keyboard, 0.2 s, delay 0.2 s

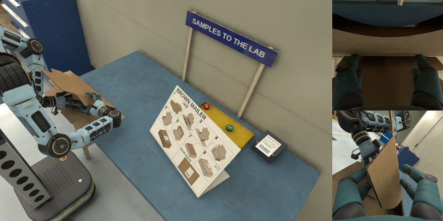R -375 860 839, -78 10 62, 46 -57 68, 59, tips 18 -38 131, 19 37 131, -19 36 131, -19 -38 131. L -463 928 920, 64 44 64, -71 0 71, 112, tips 18 66 131, 19 -67 131, -19 -66 131, -19 66 131. Base. Camera 956, 4 73 68, 100 -6 0

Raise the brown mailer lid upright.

R> d9 r12 w12 k5 e3 j6 L> x11 index 0 1 1
